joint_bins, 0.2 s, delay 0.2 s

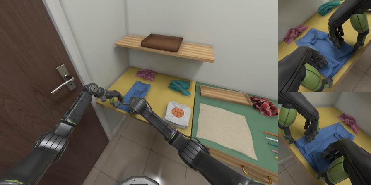R joints 35 2 -48 88 1 -76 54, 538 48 36, 9 17 -98, 100 -1 9, 35, tips 15 22 124, 21 71 125, 4 72 125, -13 72 122, -28 73 109. L joints 41 22 -27 70 65 -70 -32, 577 139 34, -8 -18 -98, -66 75 -9, 34, tips 15 -22 124, 21 -72 125, 4 -71 125, -12 -72 121, -28 -74 109. Torso joints 368. Base. Head 0 44. Camera 105 1 601, 72 -1 -69, -1 -100 0

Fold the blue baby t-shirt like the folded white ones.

127 128 127 126 127 131 129 93 128 128 128 128 128 128 128 128 128 128 128 128 128 128 128 127 127 128 125 128 130 125 92 128 128 128 128 128 128 128 128 128 128 128 128 128 128 128 128 128 128 128 128 128
